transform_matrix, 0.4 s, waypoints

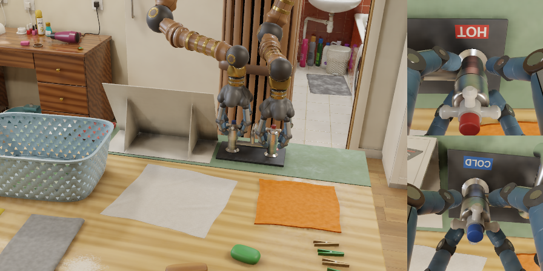R 536 57 106, 0 0 -100, 55 83 -1, 53, tips 0 -37 179, 36 0 179, 0 36 179, -36 0 179. L 519 211 72, 0 0 -100, -79 62 0, 51, tips 0 32 178, 38 0 179, 0 -38 179, -37 -1 177. Base. Camera 2168 461 899, -85 -27 -44, -32 95 2
right matrix: -0.834 0.551 -0.004 0.536 0.551 0.834 -0.004 0.057 0.002 -0.005 -1.000 0.106; gripper: 0.053; thumb: 0.000 -0.037 0.179; index: 0.036 0.000 0.179; middle: 0.000 0.036 0.179; ring: -0.036 0.000 0.179
left matrix: -0.617 -0.787 0.000 0.519 -0.787 0.617 0.002 0.211 -0.002 0.001 -1.000 0.072; gripper: 0.051; thumb: 0.000 0.032 0.178; index: 0.038 0.000 0.179; middle: 0.000 -0.038 0.179; ring: -0.037 -0.001 0.177
base: 0.000 0.000 0.000

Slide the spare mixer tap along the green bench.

right matrix: -0.834 0.552 0.000 0.536 0.552 0.834 -0.001 0.057 0.000 -0.001 -1.000 0.074; index: 0.037 0.000 0.179; middle: 0.000 0.037 0.179
left matrix: -0.624 -0.781 0.005 0.519 -0.781 0.624 -0.003 0.207 -0.001 -0.006 -1.000 0.072; gripper: 0.049; thumb: 0.000 0.033 0.179; index: 0.035 0.000 0.179; middle: 0.000 -0.034 0.179; ring: -0.036 0.000 0.178
